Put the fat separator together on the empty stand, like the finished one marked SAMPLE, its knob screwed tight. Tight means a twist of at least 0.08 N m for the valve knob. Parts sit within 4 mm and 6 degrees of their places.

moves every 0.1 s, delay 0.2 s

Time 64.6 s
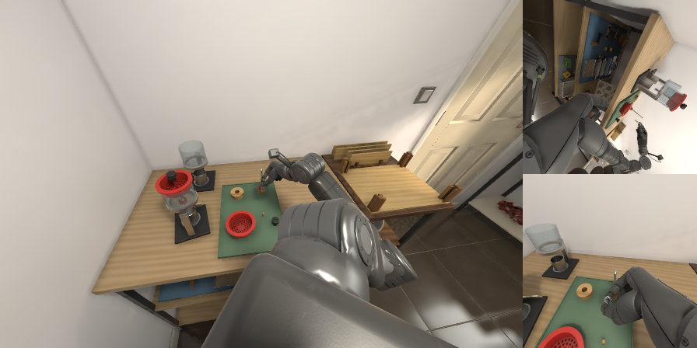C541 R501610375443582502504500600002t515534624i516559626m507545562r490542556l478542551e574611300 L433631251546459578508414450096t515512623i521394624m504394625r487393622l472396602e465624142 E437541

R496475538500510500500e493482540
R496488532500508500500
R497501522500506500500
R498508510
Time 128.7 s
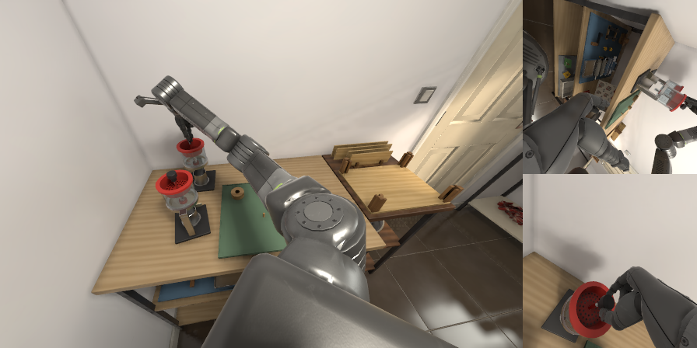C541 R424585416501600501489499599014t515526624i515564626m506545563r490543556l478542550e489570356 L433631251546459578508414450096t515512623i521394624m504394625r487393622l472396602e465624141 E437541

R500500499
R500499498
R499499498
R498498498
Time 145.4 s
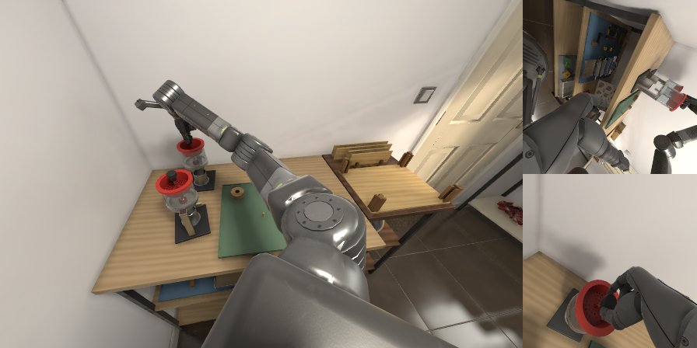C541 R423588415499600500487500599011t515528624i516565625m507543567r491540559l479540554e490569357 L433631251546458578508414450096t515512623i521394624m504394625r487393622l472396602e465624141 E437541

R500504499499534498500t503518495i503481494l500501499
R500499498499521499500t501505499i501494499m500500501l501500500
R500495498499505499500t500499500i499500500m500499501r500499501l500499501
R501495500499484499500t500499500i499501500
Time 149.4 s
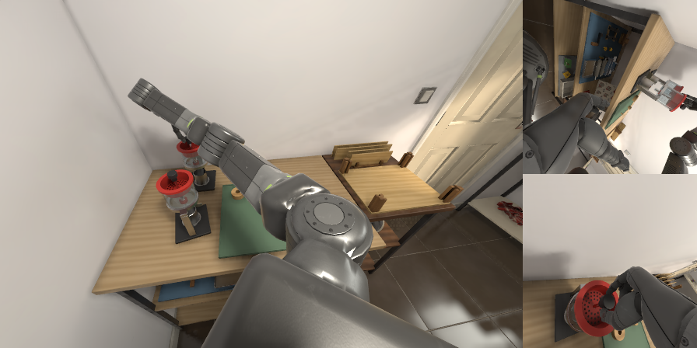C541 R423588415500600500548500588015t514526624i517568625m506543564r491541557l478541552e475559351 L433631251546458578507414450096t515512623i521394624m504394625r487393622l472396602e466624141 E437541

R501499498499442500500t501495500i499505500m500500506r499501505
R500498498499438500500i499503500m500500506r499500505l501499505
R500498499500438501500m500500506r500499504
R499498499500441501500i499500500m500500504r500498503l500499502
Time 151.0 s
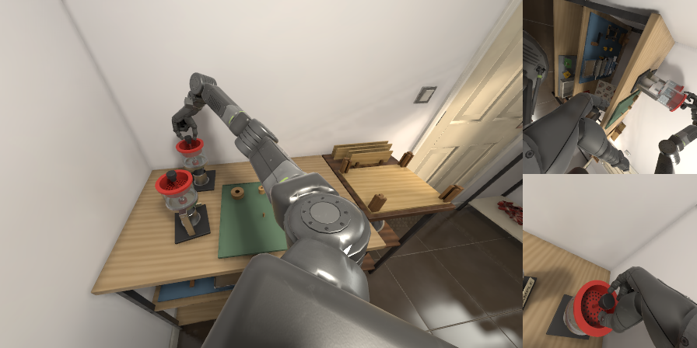C541 R423587415500600500401500510023t515520624i515574625m506544574r490540566l478539559e495561360 L433631251546459578508414450096t515512623i521394624m504394625r487393622l472396602e465624141 E437541

R500499499501502500500t500504500i500495500
Rt500503500i500495500
R500498499500502500500t500503500i500494500
R500499499500503500500t500500501i500499499
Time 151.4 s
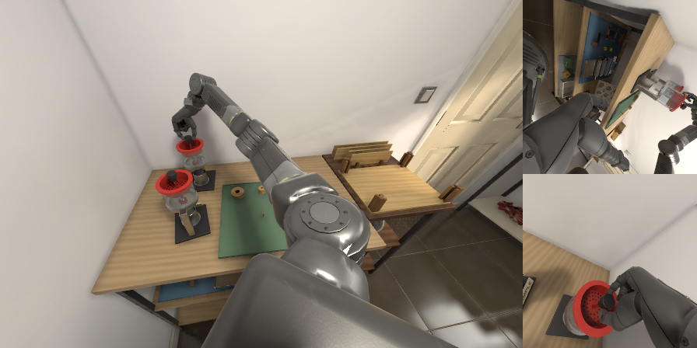C541 R423587415500600500401500511017t515524624i515569626m506544574r490540566l478539559e496561360 L433631251546459578508414450096t515512623i521394624m504394625r487393622l472396602e465624141 E437541

R500502499500510500500t501510498i501489497m500500499r500501499l501500499
R500505499500517500500t502521494i503480493m500500497r500500497l501500497
R500506499500521500500t503529490i504473490
R501507499500524499500t503527490m500500497r500500497
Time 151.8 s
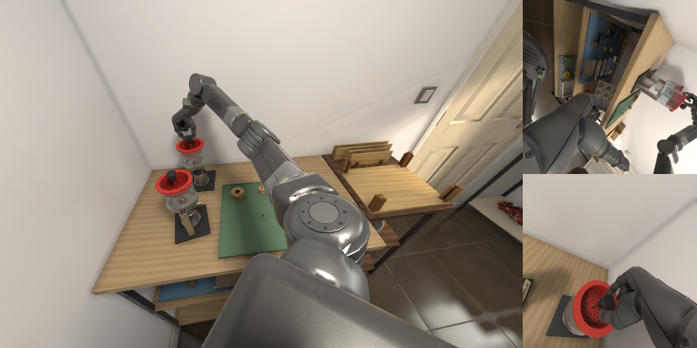C541 R423587415500600500401500517015t515525625i515566625m506544574r490540566l479539559e497562360 L433631251546459578508414450096t515512623i521394624m504394625r487393622l472396602e465624141 E437541

R500507499500535499500t503527490i505472489m500500497r500500497l500500498
R500507499500545499500m500500497r500500497l500500498
R499507499499551499500t503526491m500500497r500500497l500500498
R500507499499553499500m500500497r500500497l500501498
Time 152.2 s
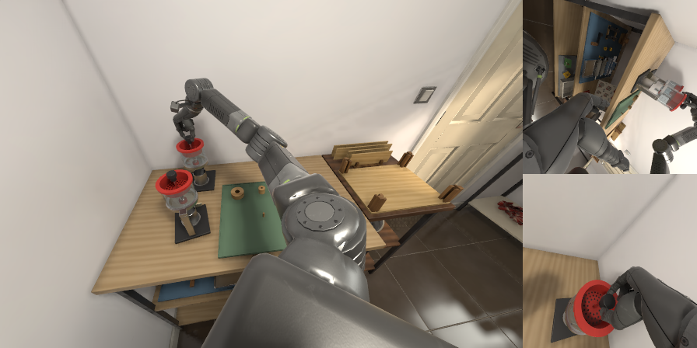C541 R423588415500600501413499549012t515528624i515565625m506544571r490540562l479540556e503566362 L433631251546458578508414450096t515512623i521394624m504394625r487393622l472396602e465624141 E437541

R499507499499553499500e476498494
R499507500500553499500t505526491m500500497r500501497l500501498
R499507500500553499500
R499507499499552499500m500500497l500501498
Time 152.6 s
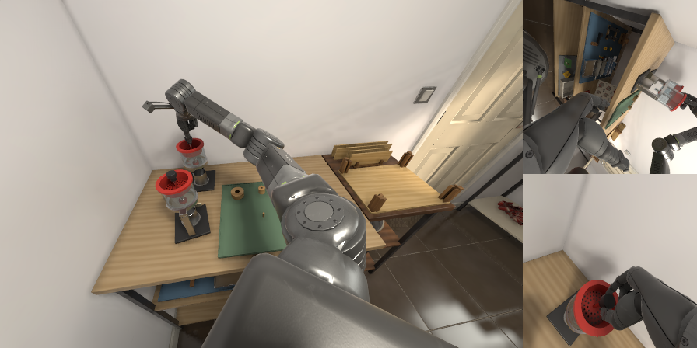C541 R423588415499600500464499593012t514528624i517565625m506544567r491540559l479540553e499567361 L433631251546458578508414450096t515512623i521394624m504394625r487393622l472396602e465624141 E437541

R499507498499546499500
R500507499499541498500m500501498r499501499
R500505499499534498500t503518495i502481494
R500500499499520499500t501504499i500495499m500500501r500500501
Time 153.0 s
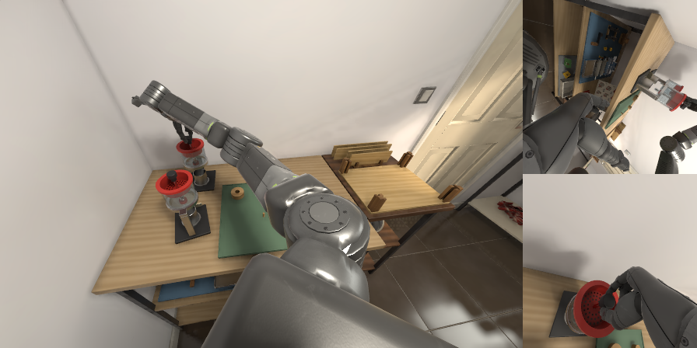C541 R423588416498600501523499597012t515528624i517565625m506544564r491541557l478541552e482563355 L433631251546458578508414450096t515512623i521394624m504394625r487393622l472396602e465624141 E437541

R500497499499503499500t500499500i500501500r501499501l500500501
R500497500500483499500t500499500i500502500
R501497499500468500500t500499500i500502500e538520523
R502498499500459500500t500498500i500502500
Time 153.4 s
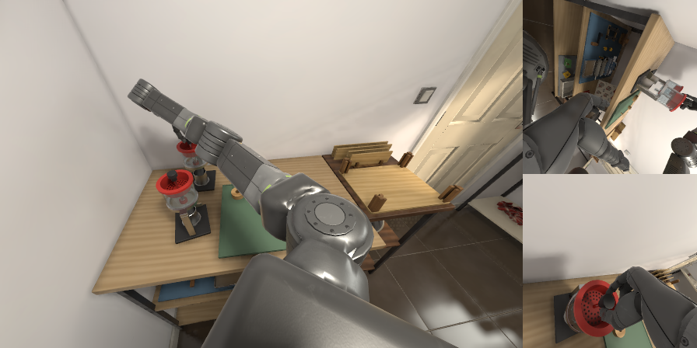C541 R423588415500600501556500583014t515526624i517566626m506544564r490541557l478542551e472557349 L433631251546458578508414450096t515512623i521394624m504394625r487393622l472396602e466624141 E437541

R502498498499451500500t500494500i500505500m500499503r500500502l500499501
R500499498499444500500t500495500i499505500m500499506r499500504l500500503
R500498499500439500500m500500506r499499504l501498505
R500498499500438500500i498501500m500500506r499501504l500500503e539501511
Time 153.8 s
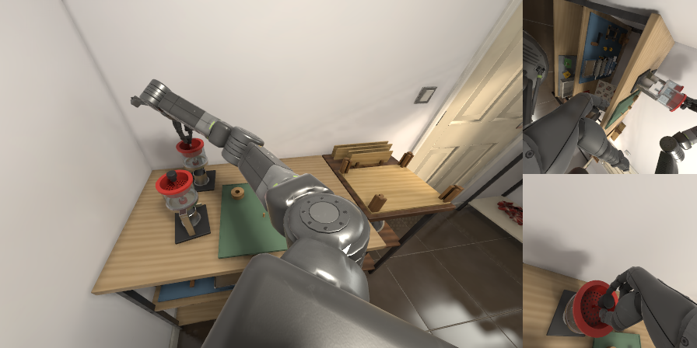C541 R423588415501600501518499598017t515524624i517569626m506544564r491540557l478542552e488565357 L433631251546459578508414450096t515512623i521394624m504394625r487393622l472396602e465624141 E437541

R500498499500440501500m500500504r500500504
R500498499499442501500t500503500i499498500m500500504r500500504l500499503
R499498500499447501500t501505500i500494500
R498498500500450501500t500505500
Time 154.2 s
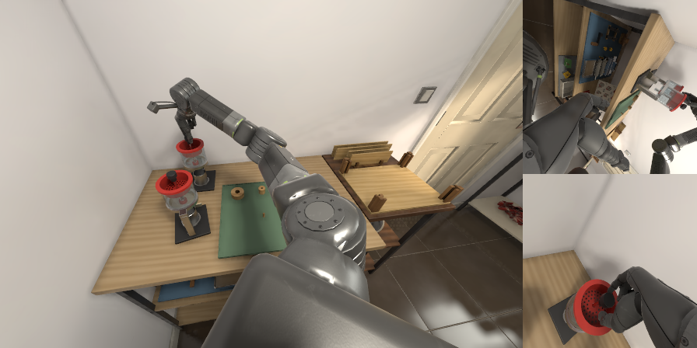C541 R423588415501600501433501574023t515520624i515573626m506543572r490540563l478541556e503566361 L433631251546459578508414450096t515512623i521394624m504394625r487393622l472396602e465624141 E437541

R498499499500458501500t500504500i500494500
R499499499500475500500t500503500i500494499
Rt500503500i500494499
R501499499501500500500t501506499i501492498m500500499
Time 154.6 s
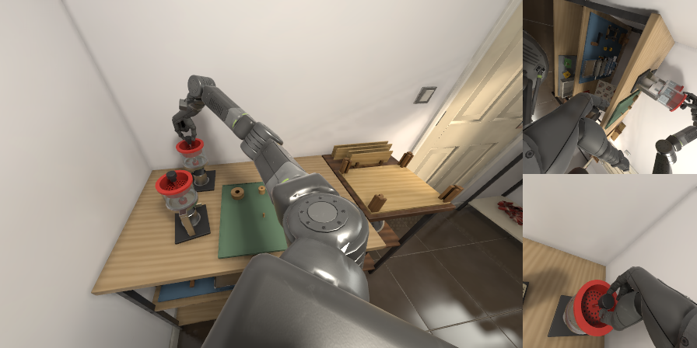C541 R423588415500600500401500517016t515525624i515568626m506543574r490540566l478539559e497562360 L433631251546459578508414450096t515512623i521394624m504394625r487393622l472396602e465624141 E437541

R501500499501505500500t502517495i503483494m500500497r500501498l501500498
R500502499500512500500t503527491i505474490r500500497
R500504499500518500500t502528490i504474489m500500497l501501497e518510504
R500507499500522500500i503474490m500500497r500500497
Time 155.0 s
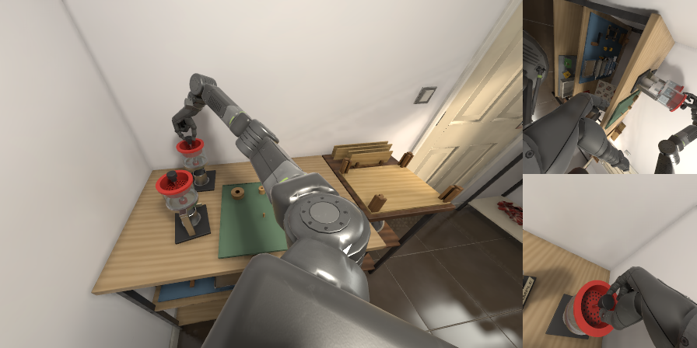C541 R423588415500600501401500511013t515526624i515565625m506544573r490540566l478539559e496561360 L433631251546459578508414450096t515512623i521394624m504394625r487393622l472396602e465624141 E437541

R500508499500527500500t504526491m500500497r500500497l501500498
R500508499500538499500t506526491m500500497l500500498
R500508499499547499500i496474489m500500497r500500497l500500498
R499508499500553499500t512524492i493474489m500500497l500500498
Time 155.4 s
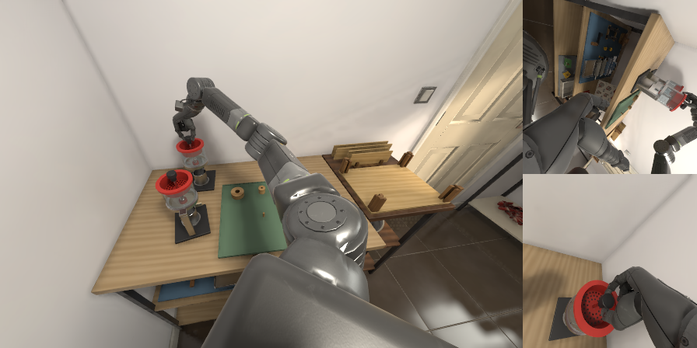C541 R423588415499600501408499539010t511529623i524564625m506544569r490540562l479540556e502564362 L433631251546458578508414450096t515512623i521394624m504394625r487393622l472396602e465624141 E437541

R499508500500554499500t515524492i493474488m500500497r500501497l500501498
R498507499500554499500t516525491m500500497l500501498
R499508500499555499500i503475490r500501498l500501498
R499508500499554499500t506527490i504476491m500501498
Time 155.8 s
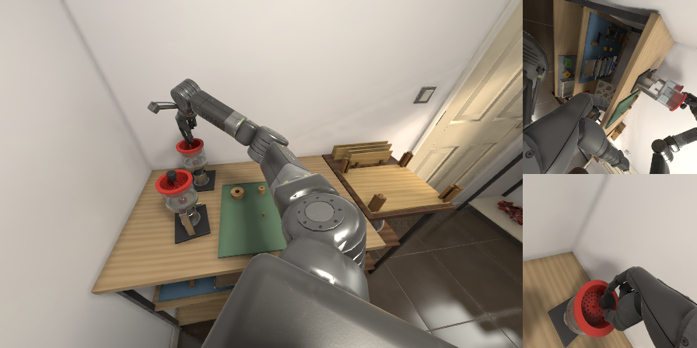C541 R423588415499600501450499587011t510528623i517564625m506544566r490540559l479540553e502566361 L433631251546458578508414450096t515512623i521394624m504394625r487393622l472396602e465624141 E437541

R499508500500552498500
R499507499500546498500t500527491i503475490m500501499r499501499l500501499
R498507499500541498500
R499505500500532499500t499515496i502486496r500501500
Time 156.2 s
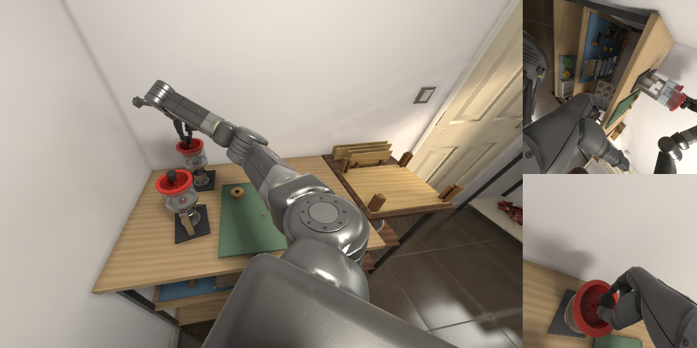C541 R423588415499600500519500598012t522527624i515564625m506544563r490541557l478541551e486564357 L433631251546458578508414450096t515512623i521394624m504394625r487393622l472396602e465624141 E437541

R499500499t501502499i498497499r501499501l500499501
R500498500500499499500t503499500i497500500
R500498501500480499500t503499500i499501500e524512516
R501498500500468500500t501499500i498502500
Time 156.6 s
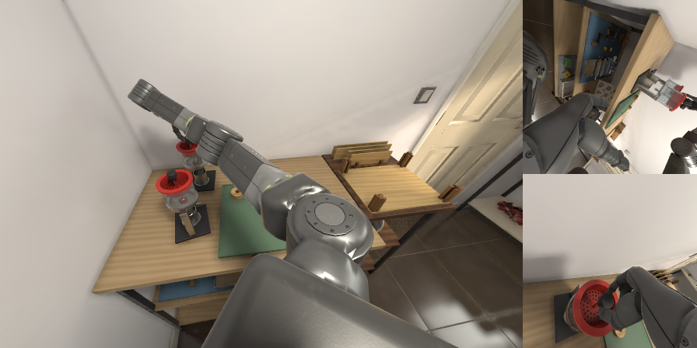C541 R423588415500600501558500582014t519526624i517565625m506545563r490542557l478542551e472556349 L433631251546458578508414450096t515512623i521394624m504394625r487393622l472396602e466624141 E437541

R502498499500460500500t501498500
R501498499499451500500t497494500i499506500m500499504r500499502l500500502
R500498499499443500500t495495500m500498505r499499504e552511518
R500498499500439500500t495497500m500499509l501499505
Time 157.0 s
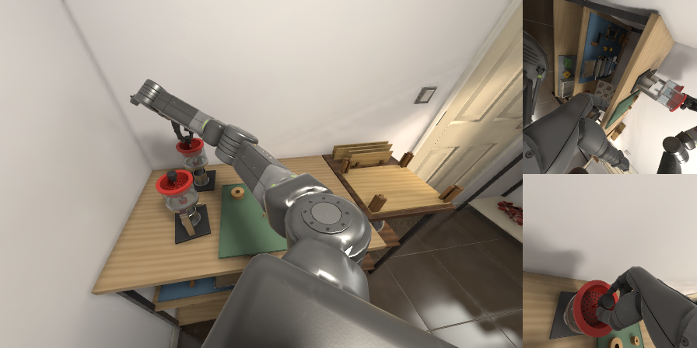C541 R423588415500600501532499595016t522524624i515567626m506545563r491541557l478541552e484562355 L433631251546459578508414450096t515512623i521394624m504394625r487393622l472396602e466624141 E437541

R501498499500439500500t496500501r499501505l500500503
R500498499500442501500m500500506l500500503
R499498499499444501500t498500500m500500502r500501503l500500502e511494503
R499499499499447501500m500500502r500500502
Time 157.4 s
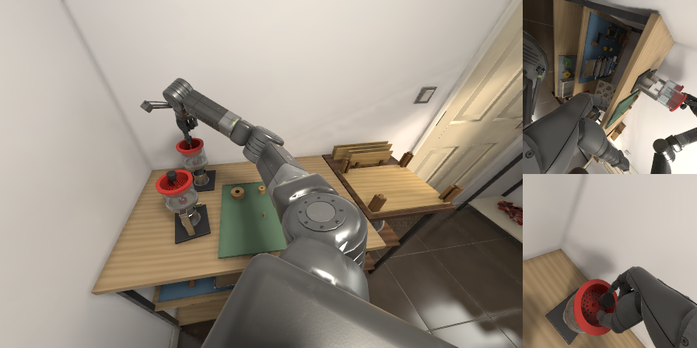C541 R423588415501600500449500586023t517520624i514573626m506543571r490540562l478540556e501566361 L433631251546459578508414450096t515512623i521394624m504394625r487393622l472396602e465624141 E437541

R499498500500449501500r500500502
R498499500500459501500l500500501
R498498499501476500500r500500501
hold
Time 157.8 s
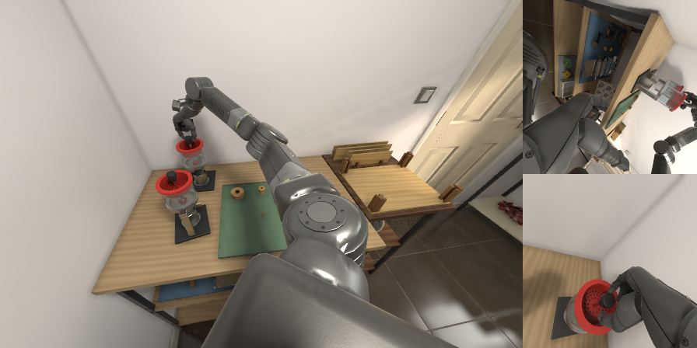C541 R423588415501600500408501539023t515520624i515573626m507543573r490540565l478540558e501563361 L433631251546459578508414450096t515512623i521394624m504394625r487393622l472396602e465624141 E437541

Rl501499501
hold
Rt500502500i500496500
R500500499499501500500t500505500i500494500
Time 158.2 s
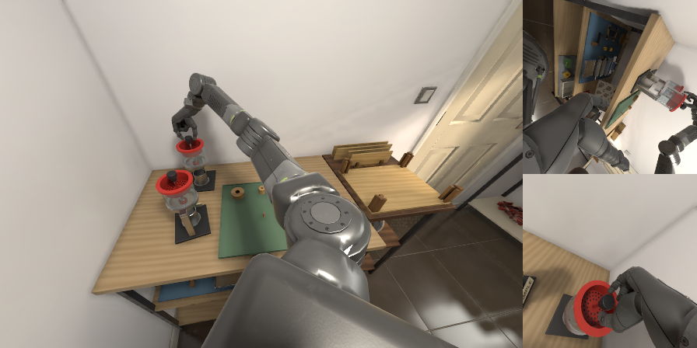C541 R423587415500600501401500510023t515520624i515573626m507543574r490540566l478540559e497560360 L433631251546458578508414450096t515512623i521394624m504394625r487393622l472396602e466624141 E437541

R501500499i500494500
R501500499499501500500t500504500i500494500
R501499499500502500500t500504500i501493500
R500499499i501493500
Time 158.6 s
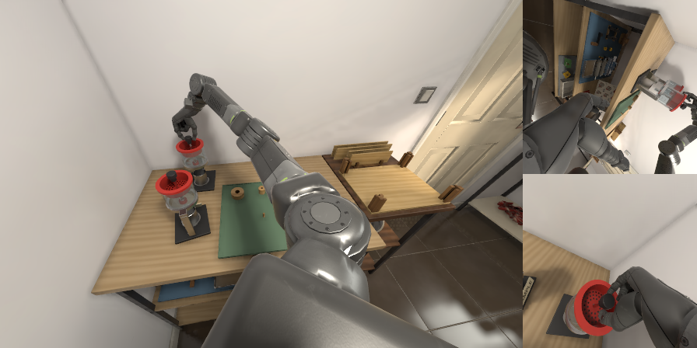C541 R423588415500600500401500511017t515523624i515569626m507543574r490540566l479539559e496560360 L433631251546459578508414450096t515512623i521394624m504394625r487393622l472396602e465624141 E437541

R500499499501503500500i501494498
R500502499500508500500t501514496i502485495m500500498r500500498l500500498
R500504499500516500500t502525492i504476490m500500497r500500497
R500506499500520500500t503529490i504474489l501500497
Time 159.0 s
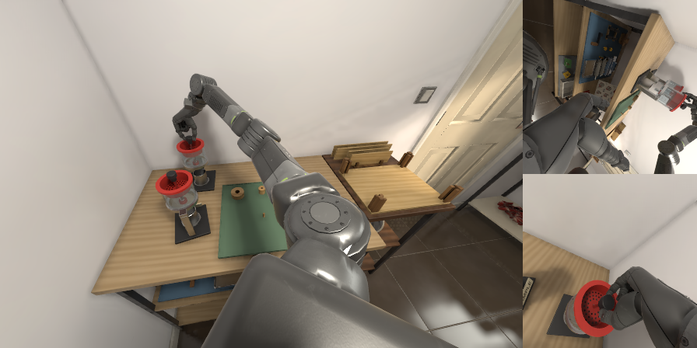C541 R423588415500600500401500513015t515524625i515565626m507543574r490540566l479539559e497561360 L433631251546459578508414450096t515512623i521394624m504394625r487393622l472396602e465624141 E437541

R500508499500524500500t504529490i505473489m500500497r500500497
R500508499500533499500m500500497r500500497l501501498
R500508499499543499500t504527491m500500497l501500498
R500508500499550499500m500500497r500500497l500500498e502503500
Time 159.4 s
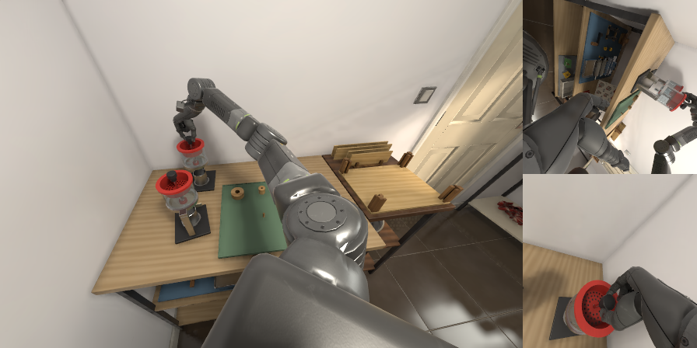C541 R423588415499600500407499537012t514526624i515564625m507543571r490540563l479539557e503564362 L433631251546458578508414450096t515512623i521394624m504394625r487393622l472396602e465624141 E437541

R499508500499553499500e490499498
R499508500500553499500m500500497r500501497l500500498
R499508500500554499500
R499508500499553498500m500500497r500501498l500501498
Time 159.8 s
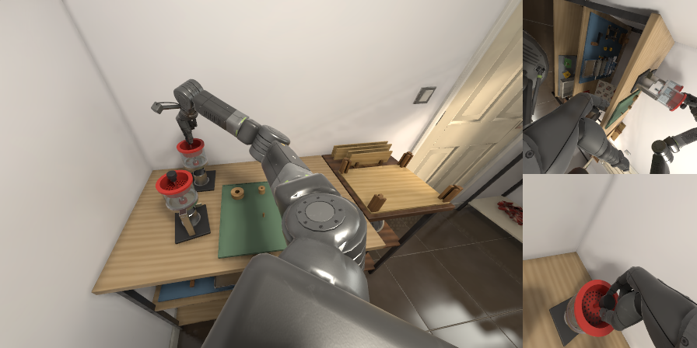C541 R423588415499600500445500584012t515526624i515564625m507543567r490540560l479539554e503565362 L433631251546458578508414450096t515512623i521394624m504394625r487393622l472396602e465624141 E437541

R499508500499553498500
R499508499499548498500m500501498r500501498
R500508499500542498500
R500507499500535498500t503521494i504479493l500501499
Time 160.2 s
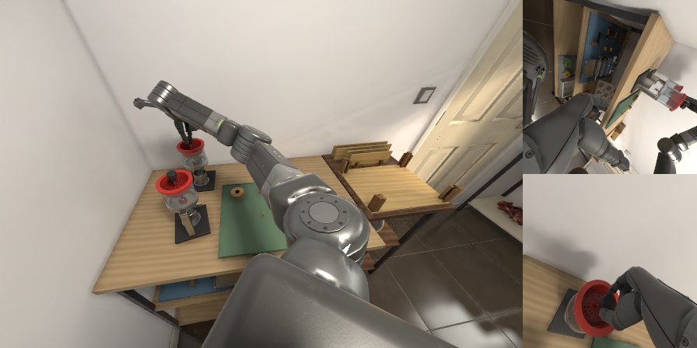C541 R423588416499600500512500599012t515526624i515564625m507543564r490541558l479540552e489563358 L433631251546458578508414450096t515512623i521394624m504394625r487393622l472396602e465624141 E437541

R500502499500523499500t501507498i501493498r500500501l500501500
R500498499499507499500t500499500i500501500m500499501r500499501l500500501
R500498500499486499500t500499500i499501500l500499501
R501498500500470500500t500498500i500501500
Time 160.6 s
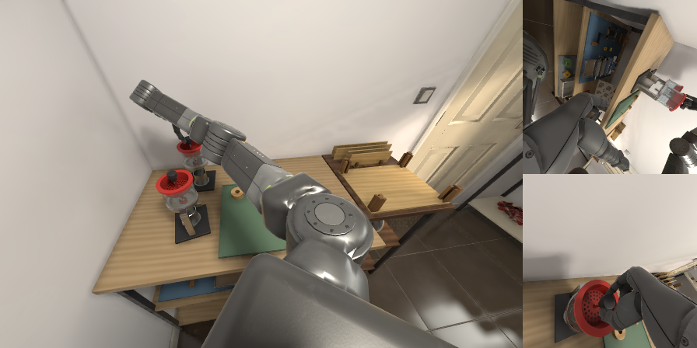C541 R423588415499600500556500583013t515526624i516564625m507544563r490542556l478541551e473556350 L433631251546458578508414450096t515512623i521394624m504394625r487393622l472396602e465624141 E437541

R502499500500460500500t500498500i500502500e550519524
R502498499500451500500t500495500i500506500m500500502r500500501l501500501
R501498498500443500500t500495500i500507500m500500505r500500503l501499504
R500498498499439501500t500497500i500505500m499500506r500499504l501499503
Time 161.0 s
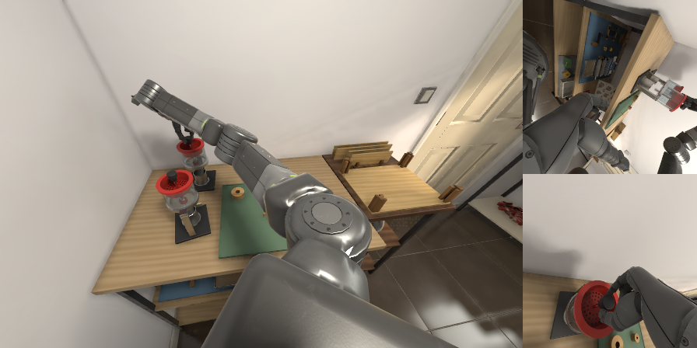C541 R423588415500600500528500596017t515523624i515567626m507543564r490541558l478540552e484561355 L433631251546459578508414450096t515512623i521394624m504394625r487393622l472396602e466624141 E437541

R500498499499439501500m499500506
R499498499500441501500t500501500m499500505r499501504l500500502e526500506
R499498499500444501500t500502500i500498500m500500504r499500505l500500504
R499498500500447501500t500505501i500495500r500500504e499491501
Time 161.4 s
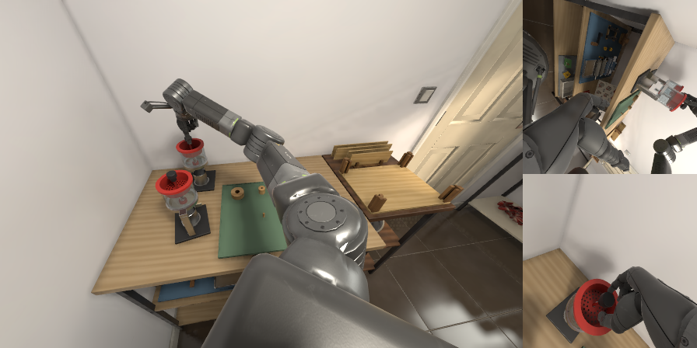C541 R423588415501600499452501588024t515519624i515573626m506543570r491540561l479539555e502565361 L433631251546459578508414450096t515512623i521394624m504394625r487393622l472396602e465624141 E437541

R498498500500450501500
R499498500500456501500t500504500i500494500
R499498498500472501500t500506500i500494500
Rt500506500i500494500
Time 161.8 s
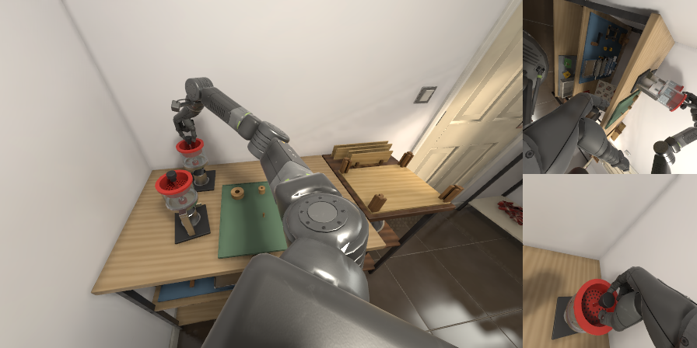C541 R423588415501600500406501534018t515523625i515570626m506543574r490540566l479539559e502562362 L433631251546459578508414450096t515512623i521394624m504394625r487393622l472396602e465624141 E437541

R500499499500499500500t500501500i500498500
R501500500500503500500t501510497i502488496m500500499r500500499l500500499
R500503499500510500500t502521493i504477492m500500497r500500497l500500497
R500505499501517500500t503529489i505472488l501500497
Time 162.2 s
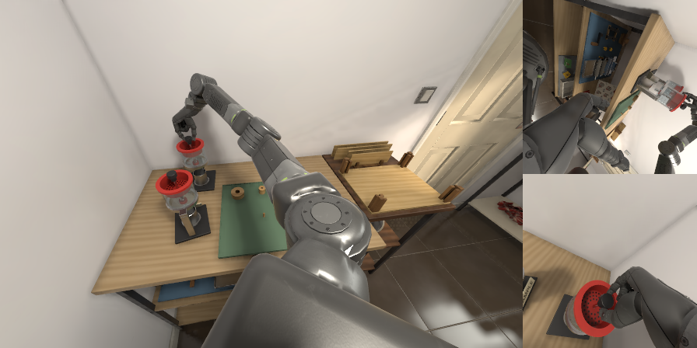C541 R423588415500600500400500510014t515526625i515567626m506543574r490540566l479539559e497559361 L433631251546459578508414450096t515512623i521394624m504394625r487393622l472396602e465624141 E437541

R500507499500522499500i504473489m500500497r500500497
R500508499500525499500m500500497r500500497l501501498
R500508499500534499500m500500497l501501498
R500508499500544499500m500500497r500500497l500500498
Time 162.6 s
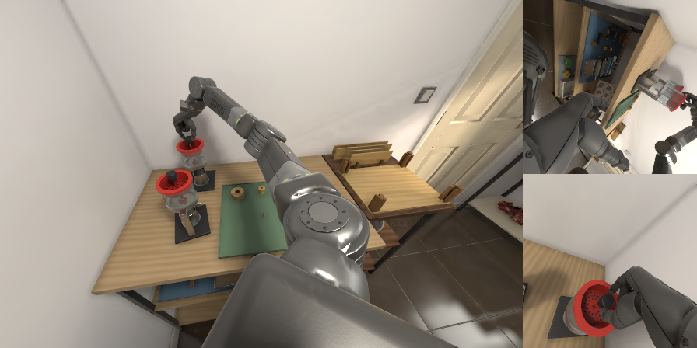C541 R423588415499600500404499528011t514527624i515565625m506543571r490540563l479539556e502563362 L433631251546459578508414450096t515512623i521394624m504394625r487393622l472396602e465624141 E437541

R499508499499551499500m500500497r500500497l500500498
R499508500499553499500
R499508500499554499500m500500497r500501498l500501498
R499508500500554498500e466496492
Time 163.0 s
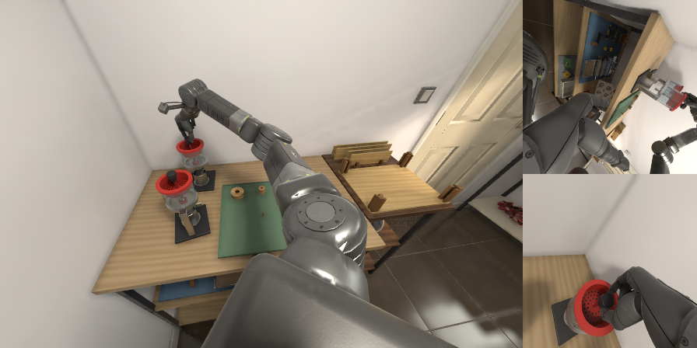C541 R423588415499600500432499573011t514528624i515565625m506543567r491540560l479540554e505565362 L433631251546458578508414450096t515512623i521394624m504394625r487393622l472396602e465624141 E437541

R499508499500555498500e457493488
R499508499500554498500t505527491m500501498r499501499l500501499e450489484
R499508499499549499500
R499507500499542499500
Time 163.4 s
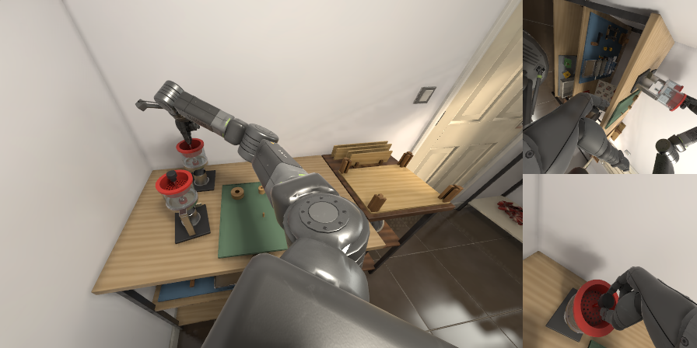C541 R423588415499600500487500599011t514528624i515565625m506543565r491541558l479541552e494563360 L433631251546458578508414450096t515512623i521394624m504394625r487393622l472396602e465624141 E437541

R499506500499535498500t503520494i503480493r500501499
R499502499500522498500t501506499i501494499r501500500
R499498499500505499500t500499500i500501500m500500501
R500498501500485499500t500499500i500501500r500499501
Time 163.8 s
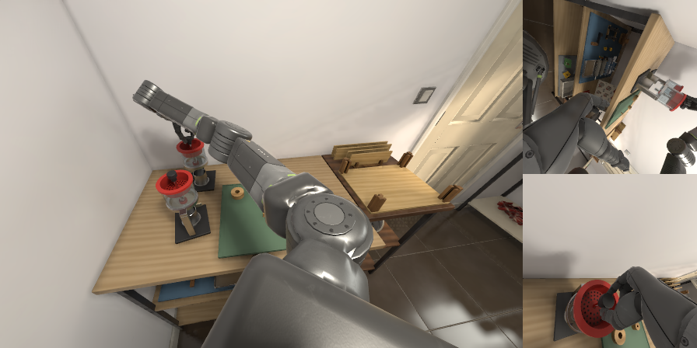C541 R423589416499600500552501586012t514527624i515565625m506544563r490542557l478542551e475557352 L433631251546458578508414450096t515512623i521394624m504394625r487393622l472396602e465624141 E437541

R501498501500471500500t500499500i500502500
R502498499500462500500t500498500i500502500
R502498498500454500500t500494500i500506500m500499502r500500502l500499501
R501498498500445500500m500499505r500498503e554510520
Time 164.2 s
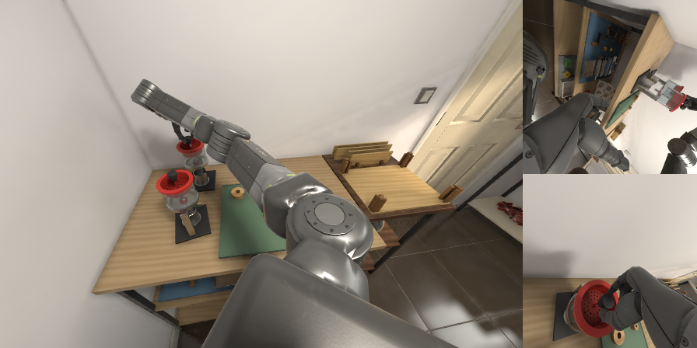C541 R423588415500600500547500588015t514525624i515567625m506544564r491541557l478542551e480558353 L433631251546458578507414450096t515512623i521394624m504394625r487393622l472396602e466624141 E437541

R500498499500440501500t501496500m500500506r500499506l500498505
R500499499499438501500m500500506l500499504
R500499499500440501500m500500505
R499498499500444501500m500500504r500500502l500500502e515497503
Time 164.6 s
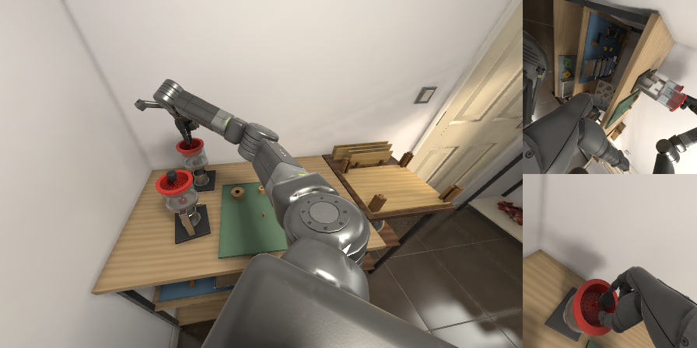C541 R423588415501600500474500597023t514520624i515573625m506543568r490539561l478540553e499563361 L433631251546459578508414450096t515512623i521394624m504394625r487393622l472396602e465624141 E437541

R499498500500447501500r500500502
R499497500500448501500t500501500l501500502
R499499500500453501500
R498499499500470501500r500501501l500500502
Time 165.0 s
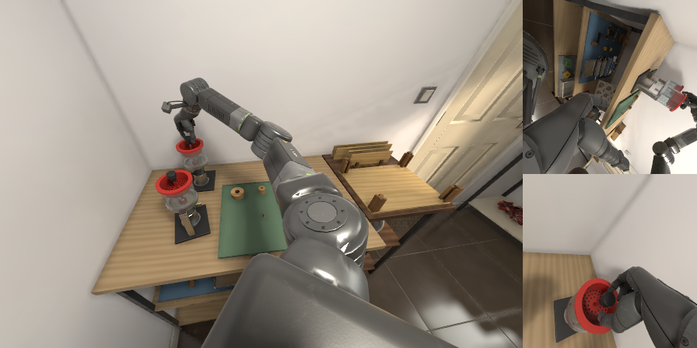C541 R423588415501600500414501552024t515520624i515574625m506543573r490540565l478540557e505563362 L433631251546459578508414450096t515512623i521394624m504394625r487393622l472396602e465624141 E437541

hold
Rm500500501l500500501
hold
hold
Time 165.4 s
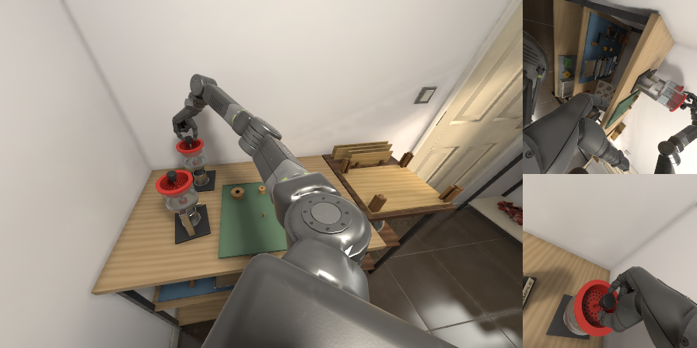C541 R423588415500600500401500510023t515520624i515574625m506544574r490540566l478540559e498559361 L433631250546459578508414450096t515512623i521394624m504394625r487393622l472396602e466624141 E437541

hold
Rt500503500i500496500
R499498499501501499500t500504500i500495500
Rt500504500i500495500
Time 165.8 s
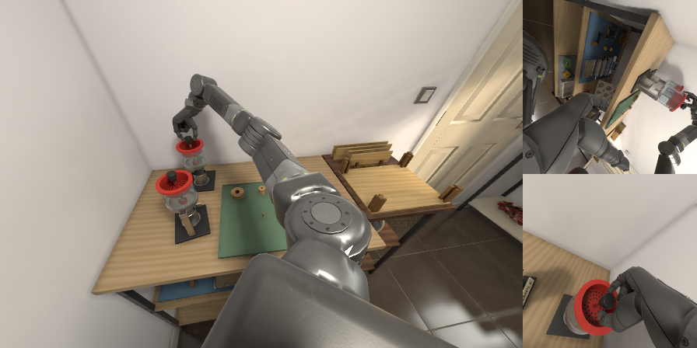C541 R423588415500600500401500511023t515520624i515574625m506544574r490540566l479540559e498559361 L433631251546459578508414450096t515512623i521394624m504394625r487393622l472396602e465624141 E437541

R500498499500502500500t500504500i500495500
Rt500503500i500495500
R500499499500503500500t500503500i500494500
R500501498500509500500t500499500i500498499
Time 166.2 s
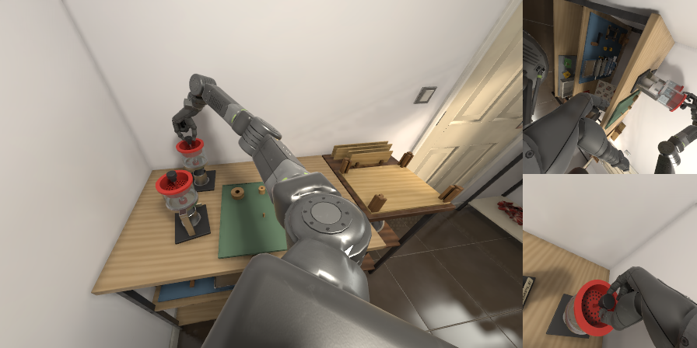C541 R423588415500600500401500512016t515525624i515568626m507544574r490540566l479540559e498559361 L433631251546458578508414450096t515512623i521394624m504394625r487393622l472396602e465624141 E437541

R500504498500516500500t500510498i501489497m500500498r500500499l500500499
R500507498500521500500t502521494i503480493m500500497r500500497l500500497
R500507499501524500500t503529490i504474490
R500506499500534499500m500500497r500500497l501501497
